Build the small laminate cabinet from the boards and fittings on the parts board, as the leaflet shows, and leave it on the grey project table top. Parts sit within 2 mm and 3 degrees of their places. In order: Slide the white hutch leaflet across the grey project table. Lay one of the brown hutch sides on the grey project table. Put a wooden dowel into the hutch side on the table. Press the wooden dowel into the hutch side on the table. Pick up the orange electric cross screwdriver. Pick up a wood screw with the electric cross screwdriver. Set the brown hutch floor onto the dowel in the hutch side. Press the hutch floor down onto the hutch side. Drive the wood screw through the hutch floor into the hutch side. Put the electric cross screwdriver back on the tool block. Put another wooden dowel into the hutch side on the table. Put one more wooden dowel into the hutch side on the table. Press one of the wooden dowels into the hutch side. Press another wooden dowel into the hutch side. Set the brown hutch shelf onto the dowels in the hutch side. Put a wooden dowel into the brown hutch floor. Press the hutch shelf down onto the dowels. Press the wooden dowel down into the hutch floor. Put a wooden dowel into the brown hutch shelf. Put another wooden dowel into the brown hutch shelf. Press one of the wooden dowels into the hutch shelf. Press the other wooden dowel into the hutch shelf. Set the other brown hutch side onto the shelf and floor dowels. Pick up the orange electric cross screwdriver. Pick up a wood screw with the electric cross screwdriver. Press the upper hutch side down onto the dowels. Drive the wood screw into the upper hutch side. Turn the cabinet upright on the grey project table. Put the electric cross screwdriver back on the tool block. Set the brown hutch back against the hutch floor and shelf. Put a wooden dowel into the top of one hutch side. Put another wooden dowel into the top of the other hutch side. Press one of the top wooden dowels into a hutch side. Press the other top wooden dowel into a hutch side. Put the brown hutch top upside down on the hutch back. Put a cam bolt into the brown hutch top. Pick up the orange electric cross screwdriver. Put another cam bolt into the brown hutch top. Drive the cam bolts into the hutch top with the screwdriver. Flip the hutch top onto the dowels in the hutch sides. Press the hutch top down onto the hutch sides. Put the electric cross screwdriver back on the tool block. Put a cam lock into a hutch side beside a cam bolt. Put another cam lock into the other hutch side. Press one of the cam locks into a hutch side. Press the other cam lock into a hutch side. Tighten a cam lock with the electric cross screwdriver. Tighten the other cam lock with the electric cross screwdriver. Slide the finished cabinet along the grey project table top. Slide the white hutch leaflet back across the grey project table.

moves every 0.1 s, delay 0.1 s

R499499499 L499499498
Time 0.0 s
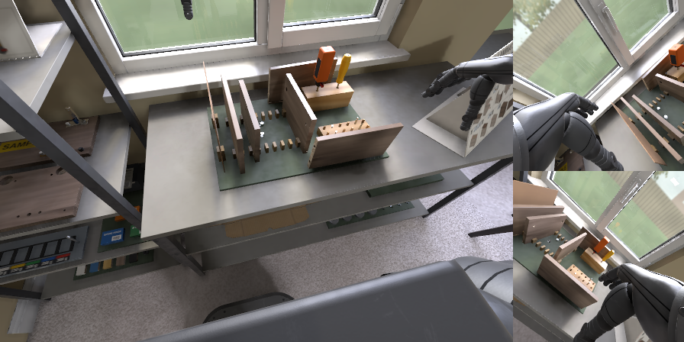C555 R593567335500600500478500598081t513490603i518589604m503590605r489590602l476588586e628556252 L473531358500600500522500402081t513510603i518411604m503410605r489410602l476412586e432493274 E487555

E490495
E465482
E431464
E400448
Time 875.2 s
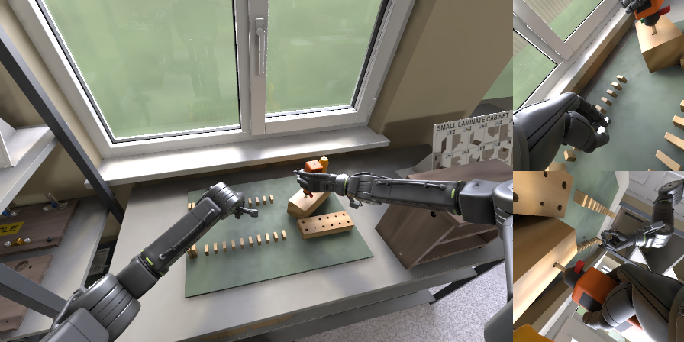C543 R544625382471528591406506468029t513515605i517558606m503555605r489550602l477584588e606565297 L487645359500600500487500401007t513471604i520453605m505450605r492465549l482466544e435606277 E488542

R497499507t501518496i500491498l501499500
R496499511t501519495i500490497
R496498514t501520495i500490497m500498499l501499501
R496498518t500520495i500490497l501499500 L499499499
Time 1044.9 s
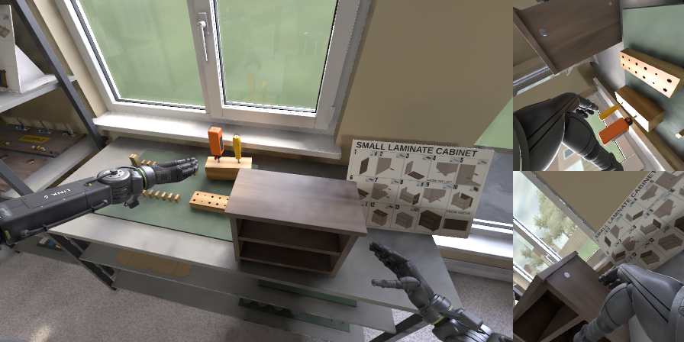C542 R573627309407500537537500593081t513490603i518588605m503590605r490590602l476588586e627576225 L441614381501534594400493503081t512510603i518411604m504411606r489410602l477413586e384570280 E512542

hold
R500504499e500505501 L500504499e500505501
R500512499e500513500 L500511499e500512501
R500521499e500522500 L500521499e500522501
R500528499e499529501 L500529499e501529500
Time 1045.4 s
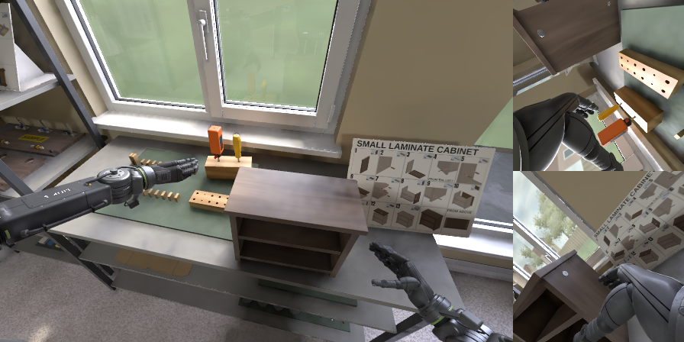C542 R573627309407500537537500593081t513490603i518588605m503590605r490590602l476588586e627575226 L441614381501534594400493503081t512510603i518411604m504411606r489410602l477413586e385569280 E512542

R500532499e499531502 L500533499e501533500
R500532499e499531502 L500532499e501532500
R500527499e500528500 L500526499e500528500
R500518499e501521499 L500518498e499520500
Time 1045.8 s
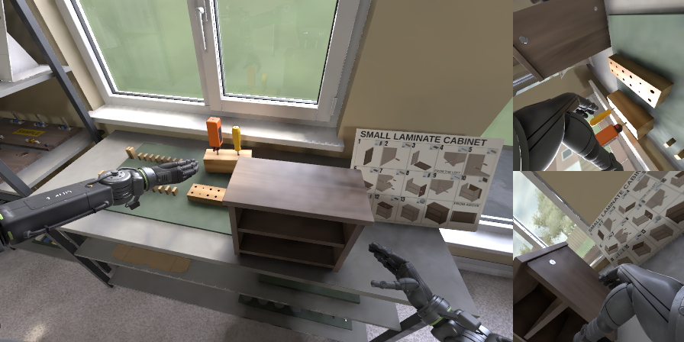C542 R573628309407500537537500593081t513490603i518588605m503590605r490590602l476588586e627576226 L441615381501534594400493503081t512510603i518411604m504411606r489410602l477413586e385569280 E512542

hold
L499502499
hold
hold
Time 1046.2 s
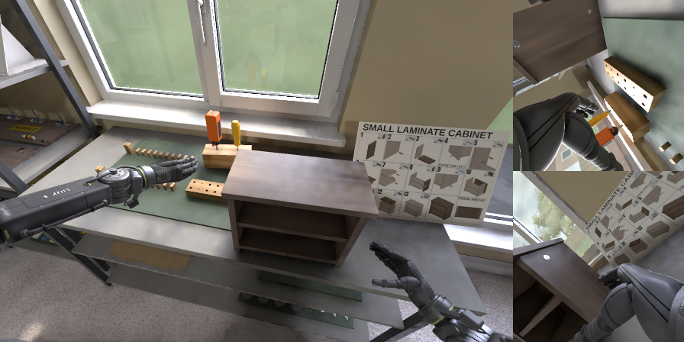C542 R573626309407500537537500593081t513490603i518588605m503590605r490590602l476588586e628576225 L441613381501534594400493503081t512510603i518411604m504411606r489410602l477413586e384569280 E512542

hold
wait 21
R492502492499494496500t499510501i500495500m500495500r500495500l500497502 L503502480498501497500t500491501i500505501m500505500r500505500l500504502
R484504485498488491500 L506505461495502494500
R477506479497484487500i500497500m500495500l500497502 L508507446493503491500t500493501i500506501l500504502
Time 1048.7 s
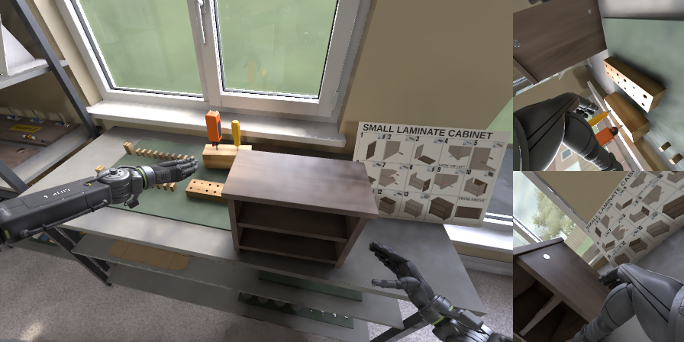C542 R572627308407501536536500593081t513492604i518586605m503589605r490588603l476587586e627576225 L441614380501535594400493504081t512508604i517413605m504412606r490412603l477415587e384569279 E512542

R476506476497483485500t500506500i500501499m500495500r500496500l501496502 L510508443492504490500t500495500i500505500m500504500r500504500l500505502
R477507476497484485500t500506500i500503498m500495500r500496500 L512509444492504490500t500495500i500504500m500504500r500504500l500505502
R478508477498484484500t500507500i500503498m500495500r500496500l500496502 L515509445492504489500i500503500m500504500r500504500l500506502
R479508478499484483500t500507500i500508498m500495500r500496500l500496502 L517510445491503489500t500495500i500504500m500504500r500504500l500505500
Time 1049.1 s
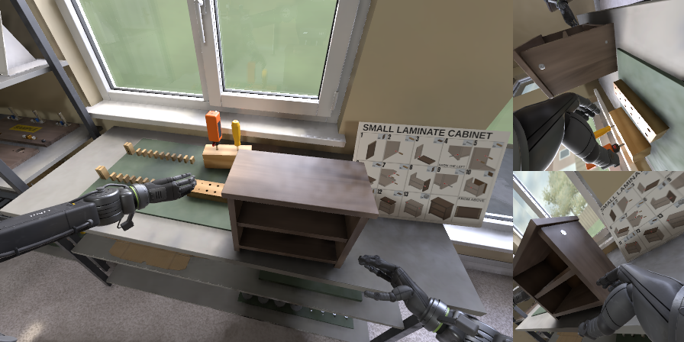C542 R565629301403516519519499598065t512503604i517579607m503581605r490582602l477582589e628573225 L444617362508542590400505507067t513499605i517421606m504418606r490418602l477424591e379569269 E512542

R480507478500485483500t500507500m500495500r500496500l500496502 L520510445490502488500t500495500m500505500r500504500l499503500
R481508478501486482500m500495500r500496500l500496502 L522511447490501487500t500495500i500504500m500505500r500504500l499501499
R481508480503487481500t500505500m500495500r500496500l500496501 L525512448489501486500t500496500i500504500m500505500r500504500l499498499
R482508482504487481500m500495500r500496500l500496501 L528513450489500486500t500496500i500504500m500505500r500504500l499497498
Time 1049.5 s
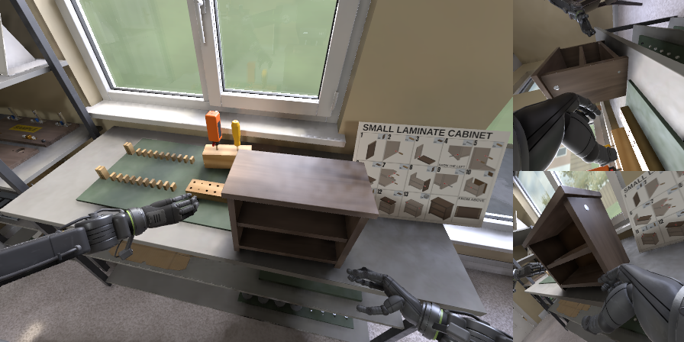C542 R558633293406535502501498600058t512511604i517586605m504575605r490577602l477577591e629570224 L451621344517550585402519508056t513493604i517425606m504424606r490423602l477432593e377572258 E512542

R482508485505488481500t500503500m500495500r500496500l500494500 L531514452487500485500t500496500i500504500m500505500r500504500l499497498
R484508488507490481500t500503500m500495500r500496500l500495500 L534514455487499484500t500496500i500504500m500505500r500504500l499494498
R484508490508491480500m500495500r500495500l500495500 L537514458486498484500t500496500i500504500m500505500r500505500l499493498
R485508493510492480500t500502500m500495500r500495500l500495500 L539515462485496484500t500496500i500504500m500505500r500505500
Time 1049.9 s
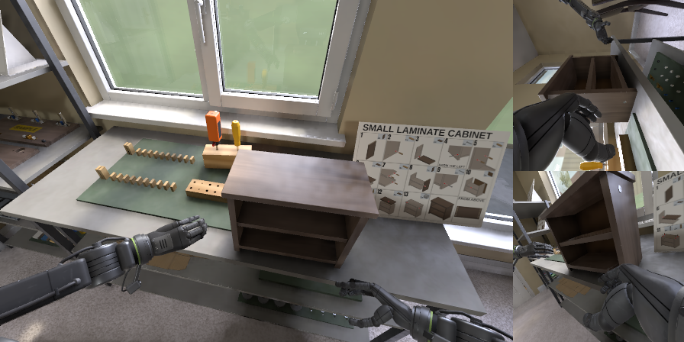C542 R552636288417555492487494599051t512514604i518587605m504569605r490572602l477570592e629569224 L461626328525558578407536504046t513489604i517430606m504430606r490428602l477431593e379580249 E512542

R485508495511493480500t500502500m500495500r500495500l500495500 L540514467485496484500t500496500i500505500m500505500r500505500
R485508499512495481500t500502500m500495500r500495500l500495500 L541514472485495484500t500496500i500505500m500505500r500505500l500496499
R485507502513497482500t500502500m500495500r500495500l500495500 L541514476485494484500t500496500i500506500m500506500r500505500
R486506506514498483500t500502500m500495500r500495500l500495500 L541513481484493485500t500496500i500506500m500506500r500505500
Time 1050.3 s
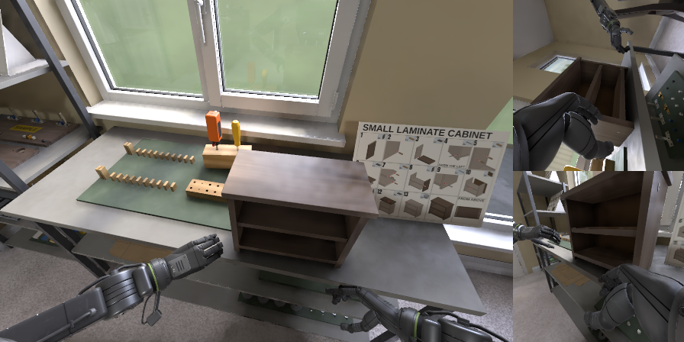C542 R548640287432573494477487596046t512517604i518587605m504563605r490566602l477564592e629571225 L474631317533565569415552492035t513484605i517436606m504436606r490434602l477428592e385593241 E512542

R487505509515500483500t500503500m500495500r500494500l500495500 L540512486484492485500t500496500i500506500m500506500r500506500
R488504512517501484500m500495500r500494500l500495500 L539511491484491486500t500496500i500506500m500506500r500506500
R487503515518502485500t500503500m500495500r500494500l500495500 L537510495485491486500t500496500i500506500m500506500r500506500
R488501517519504486500t500503500m500495500r500494500l500495500 L535509500485490487500t500496500i500506500m500506500r500506500
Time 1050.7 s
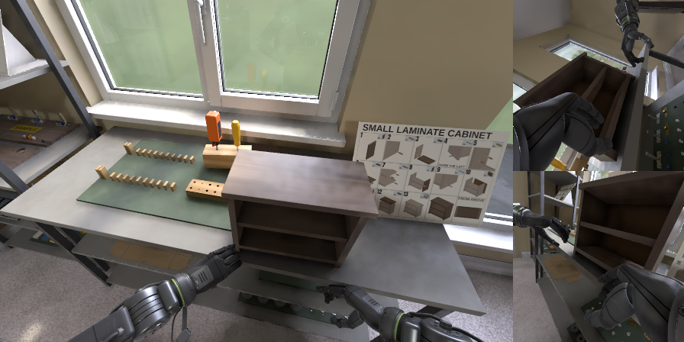C542 R543642290448585506471476593040t512520604i517587605m504556605r490559602l477558592e626579224 L488636311538571560426562474023t513479605i517443606m504444606r490441602l477425592e397608233 E512542

R488500519519505488500t500503500m500495500r500494500l500495500 L533508504485489487500t500496500i500506500m500506500r500506500e554533480
R488499519519506489500t500503500m500495500r500494500l500495500 L531507509484488488500t500496500i500507500m500506500r500506500
R488498520520507490500t500503500m500495500r500494500l500495500 L528505511485488489500t500496500i500507500m500506500r500506500
R488496521520508491500t500503500m500495500r500494500l501495500 L520503509489491493500t500496500i500507500m500506500r500506500
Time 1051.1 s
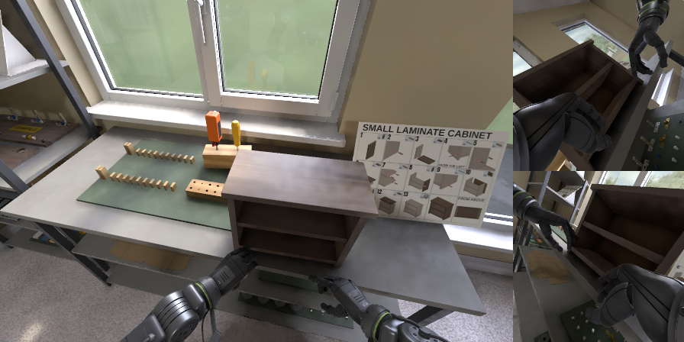C542 R540643297462589527471461587033t512523604i517587605m504550605r490551603l476551592e622589224 L499639312542574552440566454011t513475605i517451606m504451606r490449603l477425592e414619227 E512542

R489495521520509492500t500503500m500495500r500494500l501494500 L510501505494495496500t500496500i500505499m500505499r500506499
R490494519518508493500t500504500m500495500r500495499 Lt500495500r500506499
R491495516516507495500t500504500 Lt500495500
R493496512513506496500t500504500 Lt500495500
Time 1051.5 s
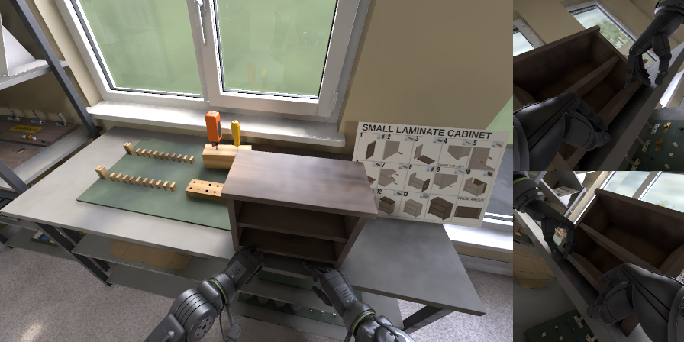C542 R537642304474583549474445580026t512527604i518587605m504544606r490544602l477545592e615600223 L504640315543577548448564443000t513470605i517458605m504458605r490456602l477425592e425624225 E512542

R495497509510504498500t500504500 Lt500495500
R497498505506503499500t500504500 L500500499t501488495i500507498m500503499
Rt500504500 Lt504470483i499517492m500509496l500501500
R499500500501501499500t500504500 Lt503474486i498516493m500507496
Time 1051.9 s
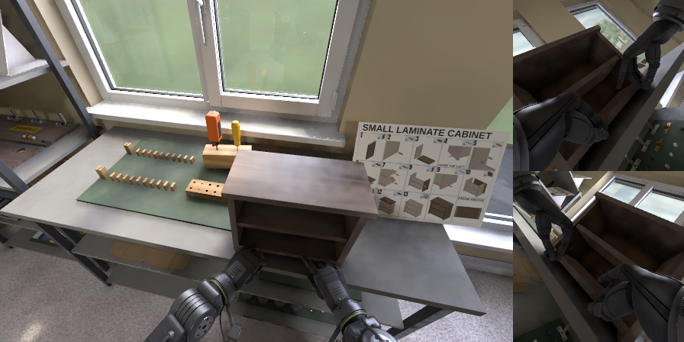C542 R535640308479577560476436573021t513531605i518587605m504542605r490543602l477544592e611606223 L504640315543577548449564443000t513465605i518457606m504458605r490458602l477425592e425624225 E512542

Rt500504500 Lt502486493i499511495m501504498
Rt501511496i500493502m500496498r500516500l500517500 Lt502497499i500505498m501500500
R499499500t500501500i500499501m500499500r499509501l499511500 Lt501502500i499502499m500499500
Rt499500500i500497500r500496500l500496499 Li499502499
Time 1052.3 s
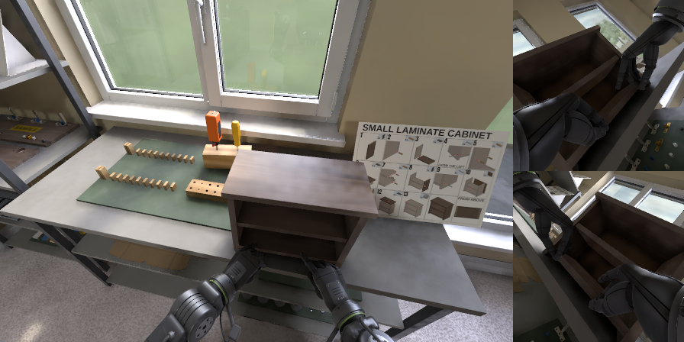C542 R535640309481577561476436573014t513537604i517586605m504542605r490546602l477547592e610606222 L505640314543577548449564443000t512461603i519458605m503460605r490458602l477426592e425624225 E512542

Rt499498501i500499499r500495500l500494500 Lt500500499
Ri500500499r500494499l501494500
Rr500496500l501496500
Ri500503498
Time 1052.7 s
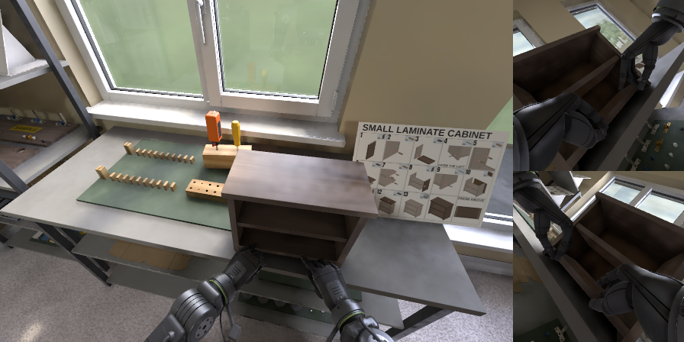C542 R535640309481577561476436573011t513536604i517579607m504542606r489546602l476548592e610606223 L505640314543577548449564443000t512464603i519457605m503459604r490458602l477426592e425624225 E512542

Rt500506498i500504499m500498499r500504501l500502500 Lm501501501
Rt503526486i500492501m500493495r500515500l500516500
Rt499500500i500507498m500500499r500508500l499510500
Ri500505498m500502501r500493499l501494499
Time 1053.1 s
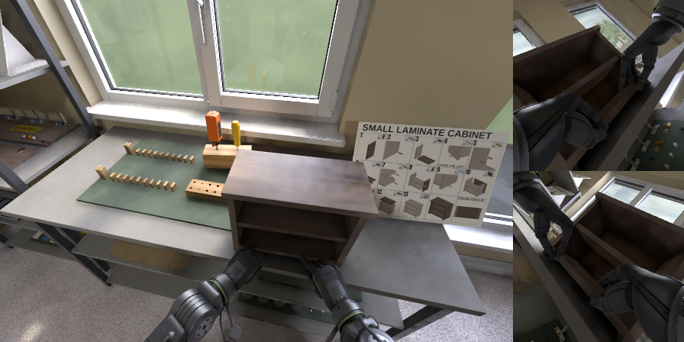C542 R535640309481577561476436573001t514545602i517577607m503540605r489549603l476550592e610606223 L505640314543577548449564443000t512464603i519457605m504460605r490458602l477426592e425624225 E512542

Rt498486506i501508497r500494499l501493499
Ri501503498m500502501r501493499l501493500
Ri500503498r501496500l500496500
Ri500503498r500496500
